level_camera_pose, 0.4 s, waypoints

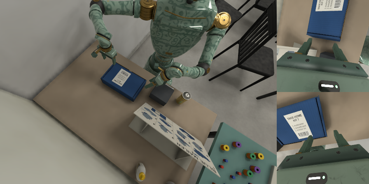R -149 722 497, 0 100 0, -85 0 53, 70. L 121 748 343, -62 79 -5, 48 42 77, 70. Base. Camera 897, 6 93 35, 100 -7 0
R463680374500600500415500553070 L530687336438579495548542577070 B500500500

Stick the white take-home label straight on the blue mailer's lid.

done
